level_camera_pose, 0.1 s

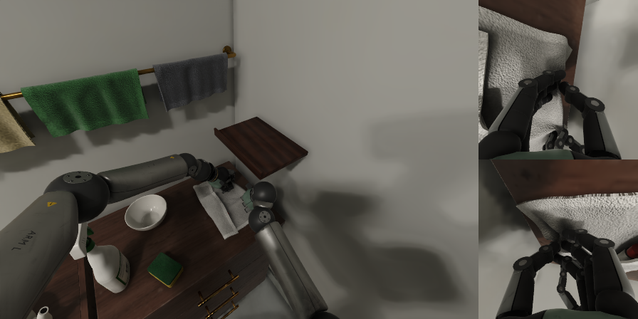R 51 669 496, -10 83 55, -80 25 -54, 0, tips 0 -6 145, 23 15 144, 0 12 149, -23 -5 144. L -39 668 592, 43 78 47, 65 -62 44, 2, tips 0 10 146, 23 2 145, 0 -9 148, -23 -16 145. Base. Head -8 42. Camera 706, 0 67 74, 100 0 0
R513667374490583555420525446000t500500500i500500500m500500500r500500500 L490667398543578547565438544002t500500500i500500500m500500500r500500500 B500500500 E500500

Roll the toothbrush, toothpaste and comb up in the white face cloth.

R515667375490582557420527447000t500514493m500485495r500499499 L492667399545576548564436543000t500490496m500510496
